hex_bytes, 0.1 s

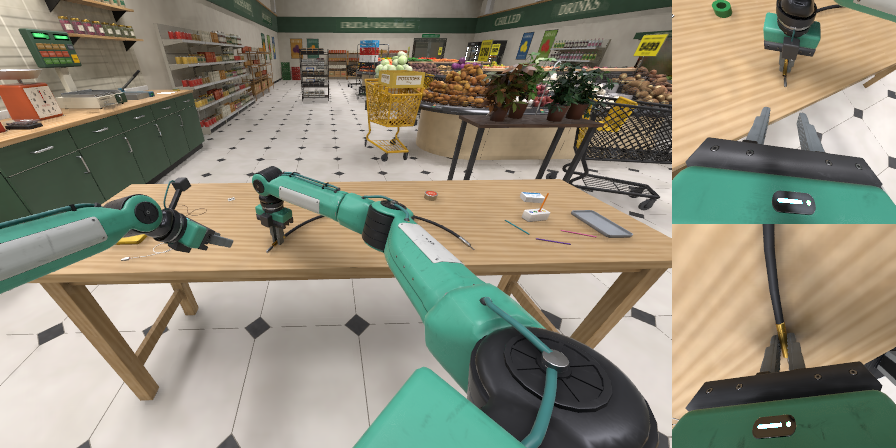R -190 513 695, 1 100 1, 86 0 -50, 11. L -289 392 532, 38 70 61, 84 1 -54, 41. Camera 526, 0 54 84, 100 0 0

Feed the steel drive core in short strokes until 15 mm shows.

800800800800800800FF0800800800800800800A1B
